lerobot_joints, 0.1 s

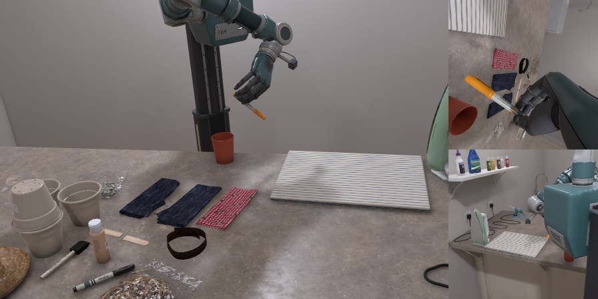R joints 109 18 -125 114 -103 106 -91, 434 -147 1129, -35 -68 -64, 93 -32 -17, 6, tips 15 34 125, 21 56 126, 4 56 125, -13 53 121, -28 51 109. Torso joints 866. Camera 1572 -815 1558, -81 42 -41, 49 86 -10
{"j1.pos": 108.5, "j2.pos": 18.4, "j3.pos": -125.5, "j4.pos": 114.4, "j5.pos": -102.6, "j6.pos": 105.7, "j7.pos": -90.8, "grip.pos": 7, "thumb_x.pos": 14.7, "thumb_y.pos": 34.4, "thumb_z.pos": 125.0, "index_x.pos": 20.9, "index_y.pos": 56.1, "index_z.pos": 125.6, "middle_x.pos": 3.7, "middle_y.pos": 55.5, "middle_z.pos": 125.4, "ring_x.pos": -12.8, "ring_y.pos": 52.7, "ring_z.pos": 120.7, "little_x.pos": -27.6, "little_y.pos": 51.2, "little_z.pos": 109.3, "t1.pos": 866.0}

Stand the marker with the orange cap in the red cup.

{"j1.pos": 110.4, "j2.pos": 15.3, "j3.pos": -131.4, "j4.pos": 116.1, "j5.pos": -95.2, "j6.pos": 108.0, "j7.pos": -83.6, "grip.pos": 0, "thumb_x.pos": 13.9, "thumb_y.pos": 46.7, "thumb_z.pos": 121.2, "index_x.pos": 20.4, "index_y.pos": 49.4, "index_z.pos": 123.2, "middle_x.pos": 4.2, "middle_y.pos": 49.9, "middle_z.pos": 122.8, "ring_x.pos": -12.7, "ring_y.pos": 52.6, "ring_z.pos": 120.7, "little_x.pos": -27.1, "little_y.pos": 51.3, "little_z.pos": 109.2, "t1.pos": 865.9}
